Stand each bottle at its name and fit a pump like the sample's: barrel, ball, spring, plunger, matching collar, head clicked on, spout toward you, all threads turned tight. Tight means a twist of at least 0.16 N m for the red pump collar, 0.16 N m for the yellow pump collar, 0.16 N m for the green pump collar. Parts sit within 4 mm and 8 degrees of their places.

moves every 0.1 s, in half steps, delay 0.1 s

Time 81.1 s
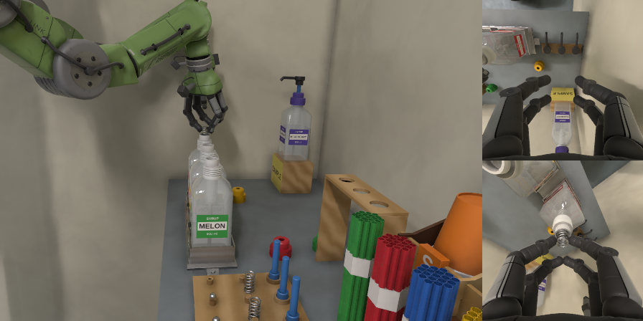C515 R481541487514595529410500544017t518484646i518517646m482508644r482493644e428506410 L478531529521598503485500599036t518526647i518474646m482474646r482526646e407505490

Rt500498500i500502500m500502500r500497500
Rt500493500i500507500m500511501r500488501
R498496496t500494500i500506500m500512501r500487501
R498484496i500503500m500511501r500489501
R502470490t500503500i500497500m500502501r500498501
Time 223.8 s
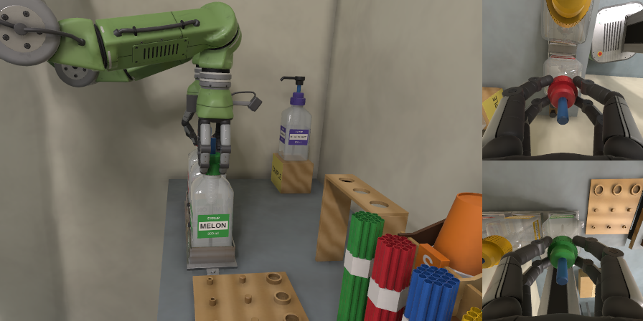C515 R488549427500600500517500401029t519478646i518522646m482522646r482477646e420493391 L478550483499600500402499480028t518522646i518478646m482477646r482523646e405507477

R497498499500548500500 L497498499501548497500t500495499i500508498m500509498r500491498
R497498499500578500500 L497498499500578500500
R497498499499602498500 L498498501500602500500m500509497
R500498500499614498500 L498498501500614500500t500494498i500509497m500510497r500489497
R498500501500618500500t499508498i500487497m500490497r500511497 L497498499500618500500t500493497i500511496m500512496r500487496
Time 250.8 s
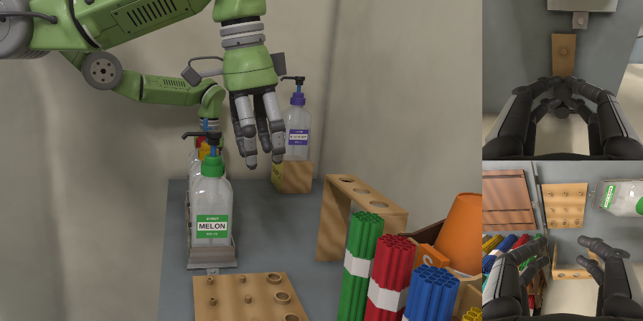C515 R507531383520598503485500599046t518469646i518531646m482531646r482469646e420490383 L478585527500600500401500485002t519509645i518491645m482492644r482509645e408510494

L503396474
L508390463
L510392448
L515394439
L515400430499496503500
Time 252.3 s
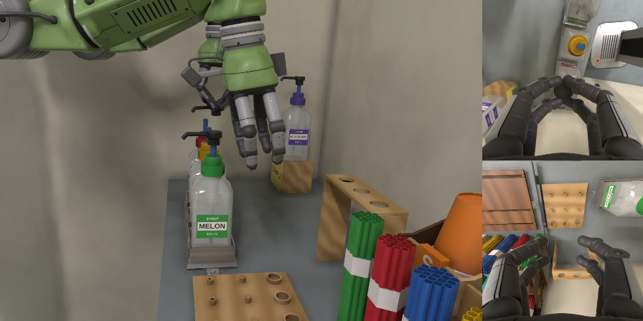C515 R507531382520598503485500599046t518469646i518531646m482531646r482469646e420490383 L485526467500600501405501470000t520508644i518492645m482495643r482507644e413491470

L486504431
L491502464
L495500489
hold
hold
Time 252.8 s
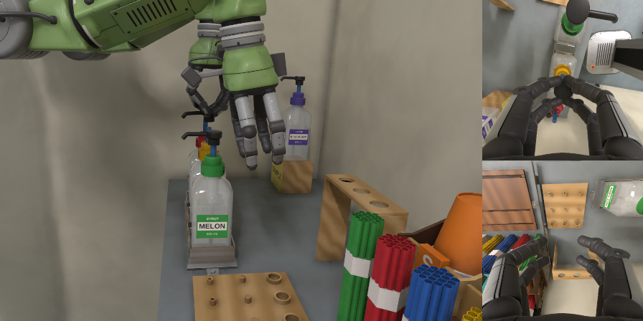C515 R507531382520598503485500599046t518469646i518531646m482531646r482469646e420490383 L483527454500600500405500469000t520508644i518492645m482495643r482507644e412492467

L499504503
L499510503
L499512503e500506500
L499514503e498504501
L496514502e498504501
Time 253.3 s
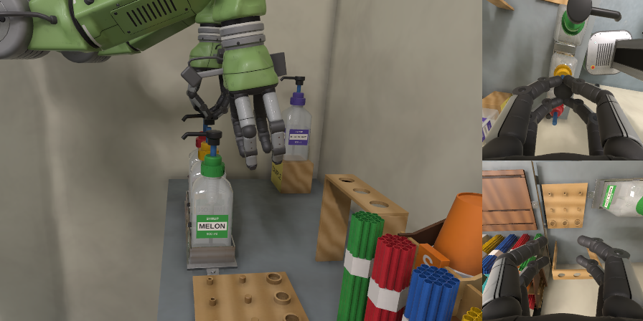C515 R507531382520598503485500599046t518469646i518531646m482531646r482469646e420490383 L484529455500600500405500469000t520508644i518492645m482495643r482507644e412493467

L496512502e497504499
Le500502500
hold
hold
hold
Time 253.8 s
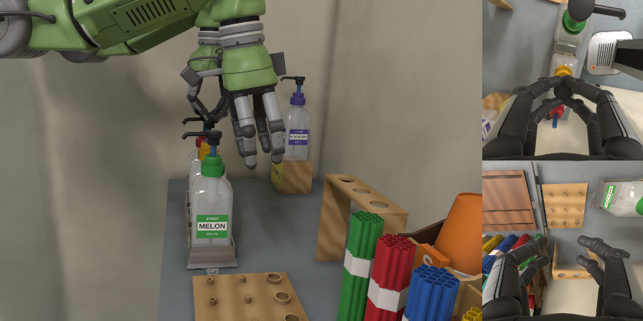C515 R507531382520598503485500599046t518469646i518531646m482531646r482469646e420490383 L484530455500600500405500469000t520508644i518492645m482495643r482507644e412493467

L496498502
L495492504
hold
hold
L496500502
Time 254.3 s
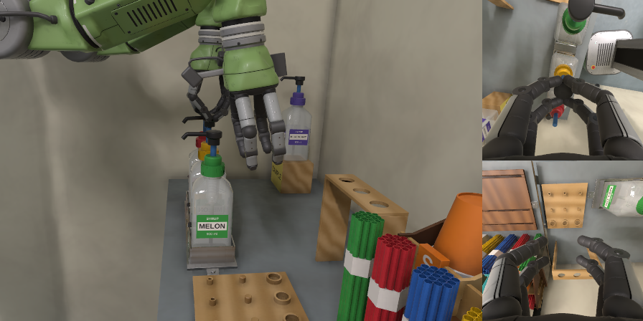C515 R507531383520598503485500599046t518469646i518531646m482531646r482469646e420490383 L484529455500600500405500469000t520508644i518492645m482495643r482507644e412493467

L496504502
L496508502
L496508502
hold
hold
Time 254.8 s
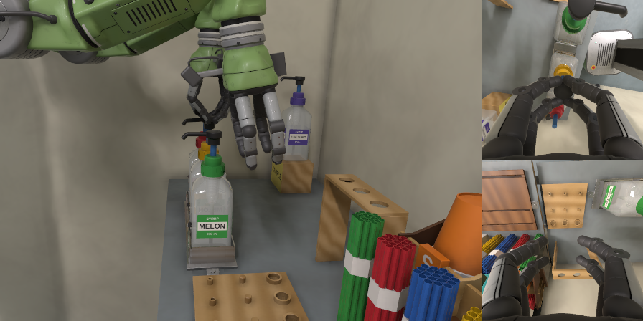C515 R507531382520598503485500599046t518469646i518531646m482531646r482469646e420490383 L484531455500600500405500469000t520508644i518492645m482495643r482507644e412494467

L498506501
L498508501
L496510502
L496512502
hold
hold
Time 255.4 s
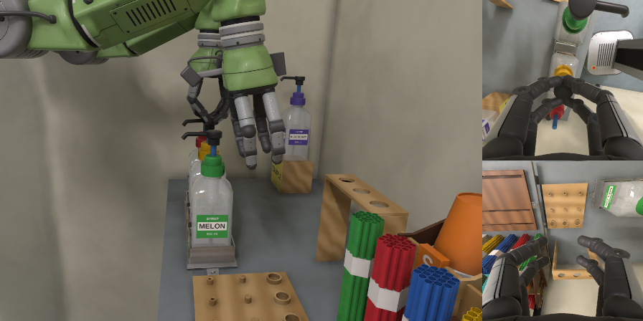C515 R507531382520598503485500599046t518469646i518531646m482531646r482469646e420490383 L484531455501600500405500469000t520508644i518492644m482495643r482507644e412494467

L496514502
L496520502
L496520502
L495524503
L495526503
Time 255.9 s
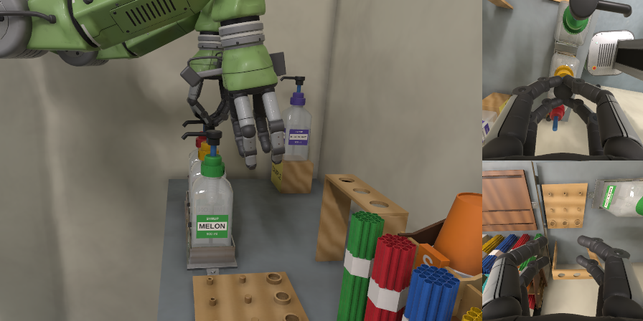C515 R507531382520598503485500599046t518469646i518531646m482531646r482469646e420490383 L484532455501600500405501469000t520507644i518492644m482495643r482507644e412495467

L495528503501500502500
L495532503
L495534503
L495536503
L495534504
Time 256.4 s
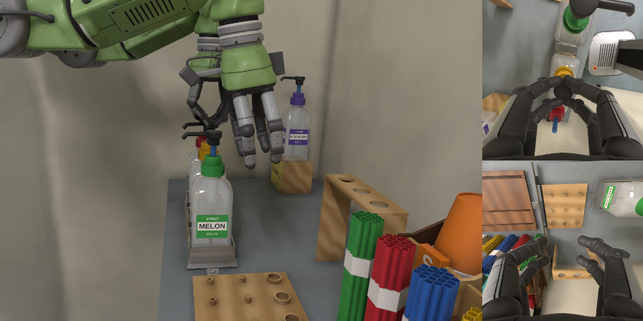C515 R507531382520598503485500599046t518469646i518531646m482531646r482469646e420490383 L484534455502600500405501469000t520507644i518492644m482495643r482507643e412496467

hold
hold
hold
hold
hold
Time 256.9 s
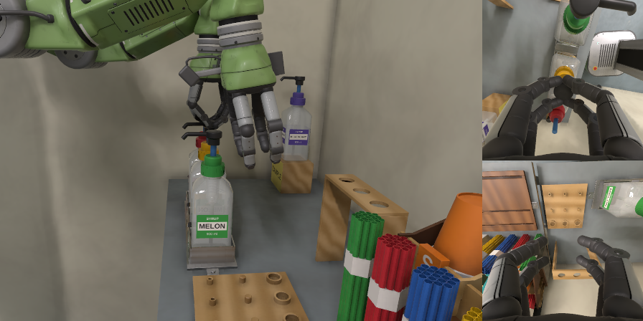C515 R507531382520598503485500599046t518469646i518531646m482531646r482469646e420490383 L484534455502600500405502469000t520507644i518492644m482495642r482507643e412497467

hold
L495520503
L495512503t499491496m500513494
L496506502t499497499i500509496m500506498r500491497
L496500502t499509501i500494500m500491502r500507501
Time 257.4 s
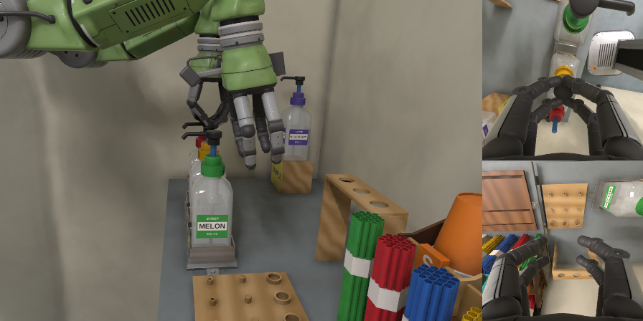C515 R507531382520598503485500599046t518469646i518531646m482531646r482469646e420490383 L484533455501600500405500469000t521507644i518492644m482495643r482507644e412496467

L495498503t499518502i500484502m500480503r500518502
L494496501t499519502i500482502m500478503r500520502
Lt498516502i500485502r500519502
Lt497510502i500494501m500494501r500514502
L496504500t498507501
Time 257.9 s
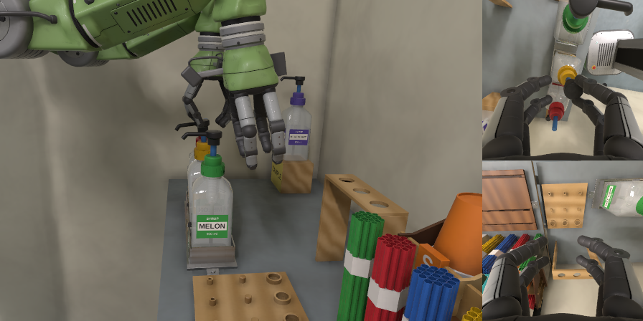C515 R507531382520598503485500599046t518469646i518531646m482531646r482469646e420490383 L484532455500600500405500469039t520528646i518474646m482474646r482527646e412495467

L496506500500502500500t498497500i500507499m500507499r500495500
L496506500500512500500t498488497i500516495m500516495r500484496
L496506500500522500500t498482495i500523492m500522492r500476493
L497504499500526500500t499488497i500514495m500514495r500485496
L497500499500528500500t499495500i500505500m500505500r500495500
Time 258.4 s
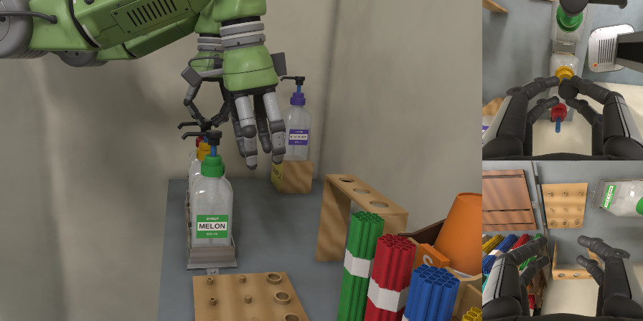C515 R507531383520598503485500599046t518469646i518531646m482531646r482469646e420490383 L483533455500600500402500482009t519516643i518491641m482493640r482508641e411495467

L496498500500528500500t499500501i500498502m500495503r500505503
L496498502500528500500t499502501i500496502m500493504r500507503
L496498502500528500500t499503501i500495502m500492503r500509503
L496496502500526500500t499503501i500494502m500493502
L498482501499516498500t499502501i500495502r500508503
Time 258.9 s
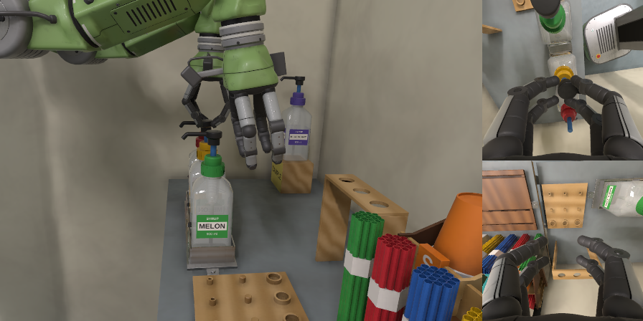C515 R507531382520598503485500599046t518469646i518531646m482531646r482469646e420490383 L483533455500600500400500507019t520521646i518486645m482485645r482512644e411494467

L497464504t499501500i500496501m500496501r500507502
L497456517i500497501
L494462538t499499500i500496501m500497501r500507502
L491476569i500496501m500497501r500507502
L489492596m500497501
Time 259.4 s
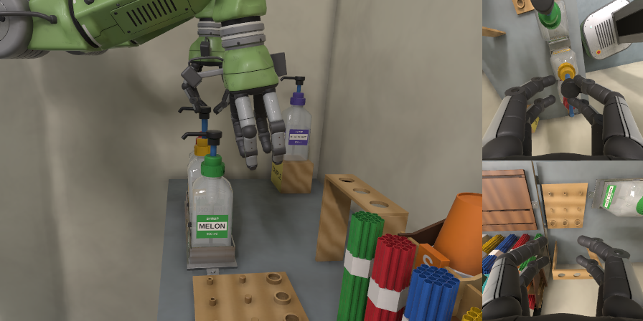C515 R507531382520598503485500599046t518469646i518531646m482531646r482469646e420490383 L483524463501600499400501510027t519523647i518480646m482480646r482519646e410488470

L485516614t499498500r500504501
L483538620503498501500i500499500
L481554616504496500500r500501500
L484562613506492499500t500501500
L484570608509488500500t500501500
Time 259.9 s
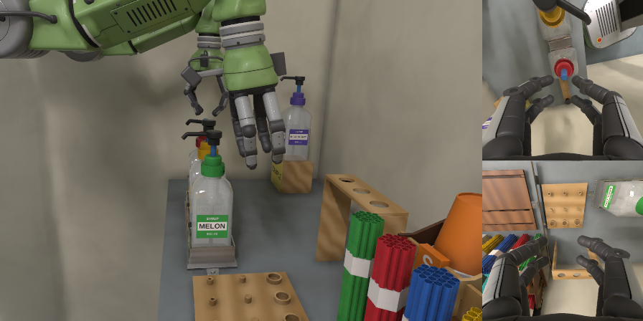C515 R507531383520598503485500599046t518469646i518531646m482531646r482469646e420490383 L479535493500600501400500507028t519521647i518478646m482478647r482522647e406495481

L486576603509486500500
L488582599509486500500
L489584596509486500500
L491588596510486497500
L494590592510486497500
